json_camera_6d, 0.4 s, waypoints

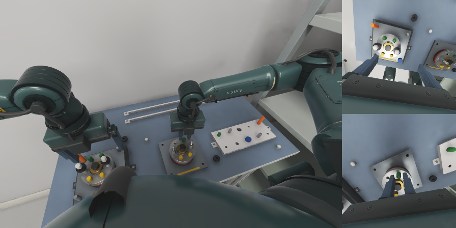R 53 87 524, 0 67 74, 99 -10 9, 22. L -198 103 369, 0 67 74, 95 -23 20, 107. Base. Camera 532, 0 -67 -74
{"right": {"position": [0.053, 0.087, 0.524], "rotation": [-0.133, -0.736, 0.663, 0.991, -0.099, 0.089], "gripper": 0.022}, "left": {"position": [-0.198, 0.103, 0.369], "rotation": [-0.310, -0.707, 0.636, 0.951, -0.233, 0.204], "gripper": 0.107}, "base": [0.000, 0.000, 0.000]}

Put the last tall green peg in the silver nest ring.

{"right": {"position": [0.118, 0.063, 0.528], "rotation": [-0.133, -0.735, 0.665, 0.991, -0.100, 0.089], "gripper": 0.027}, "left": {"position": [-0.198, 0.103, 0.369], "rotation": [-0.317, -0.701, 0.639, 0.948, -0.238, 0.209], "gripper": 0.107}, "base": [0.000, 0.000, 0.000]}
